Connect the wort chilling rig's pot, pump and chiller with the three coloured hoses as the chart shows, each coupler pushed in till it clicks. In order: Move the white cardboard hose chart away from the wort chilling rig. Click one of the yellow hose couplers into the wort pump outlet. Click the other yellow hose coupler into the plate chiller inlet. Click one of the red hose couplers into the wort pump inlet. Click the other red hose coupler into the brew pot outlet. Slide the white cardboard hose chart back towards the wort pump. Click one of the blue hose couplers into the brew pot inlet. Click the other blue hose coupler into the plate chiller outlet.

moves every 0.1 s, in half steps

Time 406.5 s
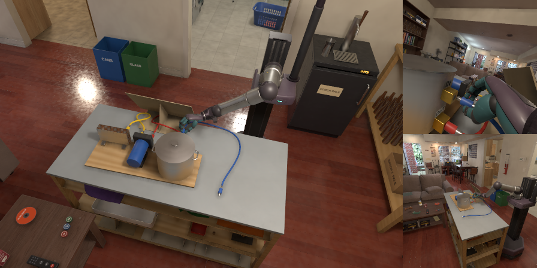C549 R485799516446572457419442504015t514531624i523561625m506560625r490543556l478542551e595720518

R498498488t501522492
R498498488
Rt501520493
Rt502522493
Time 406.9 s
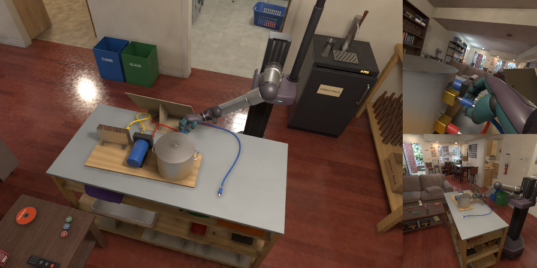C549 R484799515446572458419442505014t514531624i523561625m506561625r490543556l478542551e595720518

Rt503525491i498489496m500487494
Rt503527489i498488495m499486493
Rt503529488i498487495m499485493
hold
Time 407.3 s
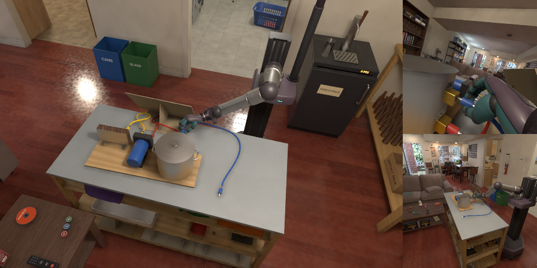C549 R484799514446573458419442505014t513531624i523560624m506560625r490543556l478542551e595720518

R502498499t504529488
R503498503
R504498509
R504498516
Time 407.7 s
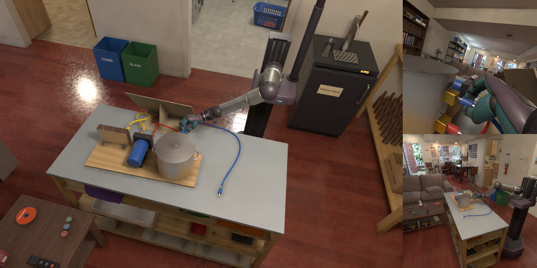C549 R485799515446572457419442504014t514532624i523560625m506560625r490543556l478542551e595720518

R502498516
Rt503525490i499489496m500486493
Rt502520493i499491497m500489495
R501500504
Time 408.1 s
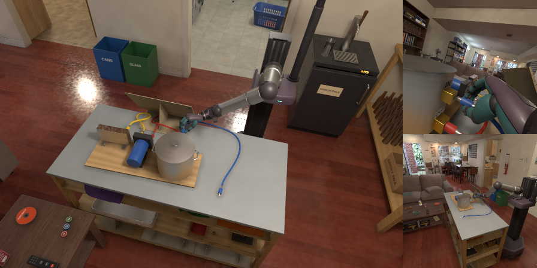C549 R485799516446572457419442505014t515531624i524561625m507561625r490543556l478542551e595720518

Rt501520493
hold
hold
R501502502
R502506499502502499500
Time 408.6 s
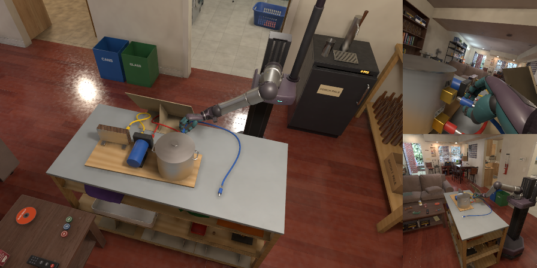C549 R485800517446572458419442505014t515531624i524561625m507561625r490543556l478542551e594720518

R500506496
R500502489
R498500488500500500500
R499498487
